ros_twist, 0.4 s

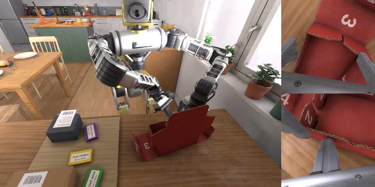R 367 58 57, 60 30 -75, 45 -90 0, 0. L 434 105 78, -7 -8 -99, 99 13 -8, 110. Base. Camera 738 -285 564, -74 32 -59, 39 92 1

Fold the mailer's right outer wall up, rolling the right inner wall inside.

right_twist: {linear: {x: 0.011, y: -0.002, z: -0.002}, angular: {x: 0.00, y: 0.00, z: 0.00}}
right_gripper: {position: 0.000}
left_twist: {linear: {x: 0.000, y: 0.000, z: 0.000}, angular: {x: 0.00, y: 0.00, z: 0.00}}
left_gripper: {position: 0.110}
cmd_vel: {linear: {x: 0.000, y: 0.000}, angular: {z: 0.000}}
